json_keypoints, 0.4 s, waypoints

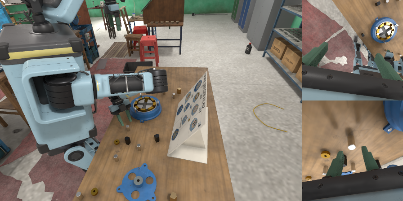R 222 -106 66, 6 -40 -91, 99 13 0, 42. L 382 265 481, 0 0 -100, 0 -100 0, 110. Base. Camera 39 -788 745, 36 70 -62, 86 -50 -6
{"right": {"points": [215.1, -58.3, 176.0, 191.2, -110.4, 66.1, 252.3, -102.4, 66.3]}, "left": {"points": [382.1, 265.5, 600.7, 382.3, 200.2, 480.9, 382.4, 330.2, 480.5]}, "base": [0.0, 0.0, 0.000]}

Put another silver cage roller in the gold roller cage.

{"right": {"points": [223.9, -115.3, 186.2, 194.1, -121.3, 66.1, 255.1, -113.4, 66.4]}, "left": {"points": [381.5, 266.3, 601.5, 381.7, 201.0, 481.6, 381.8, 331.0, 481.3]}, "base": [-0.2, 0.0, 0.000]}
